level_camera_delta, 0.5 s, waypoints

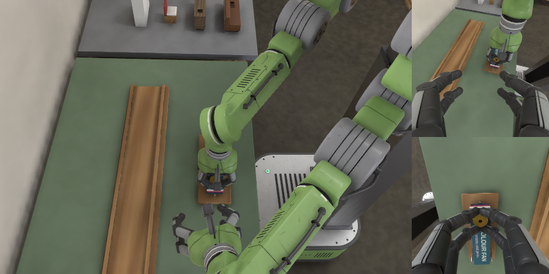R 48 867 433, 0 100 0, -100 0 1, 0, tips 19 -8 146, 18 6 145, -18 7 146, -18 -7 145. L 13 731 268, -18 70 69, 97 0 25, 67, tips 18 42 147, 18 -41 147, -18 -42 147, -18 42 146. Base. Camera 931, 2 84 55, 100 -3 0

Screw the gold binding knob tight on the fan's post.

R499499500500500500521t499490501i500514502m500511501r500488502 L500500500500501500501t500500500i500500500m500501500r500499500 B500500500
